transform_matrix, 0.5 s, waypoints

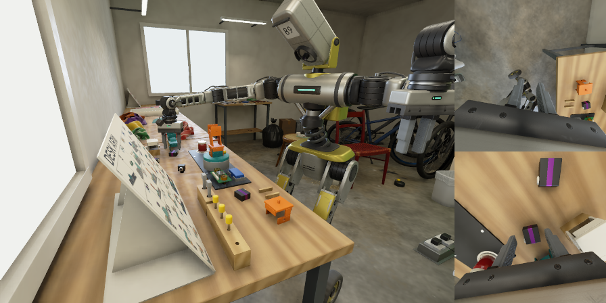R 501 -457 51, 1 1 -100, 73 -68 0, 58. L 329 391 213, -1 0 -100, 79 -62 -1, 26. Base. Camera 916 471 352, -60 -73 -32, -77 64 -1
right matrix: 0.685 0.729 0.009 0.501 0.729 -0.685 0.007 -0.457 0.011 0.001 -1.000 0.051; gripper: 0.058
left matrix: 0.615 0.788 -0.011 0.329 0.788 -0.615 -0.005 0.391 -0.010 -0.006 -1.000 0.213; gripper: 0.026
base: 0.000 0.000 0.000

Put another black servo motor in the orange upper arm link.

right matrix: 0.684 0.729 0.009 0.499 0.729 -0.685 0.007 -0.460 0.011 0.002 -1.000 0.020
left matrix: 0.615 0.789 -0.009 0.329 0.789 -0.615 -0.002 0.390 -0.007 -0.006 -1.000 0.213
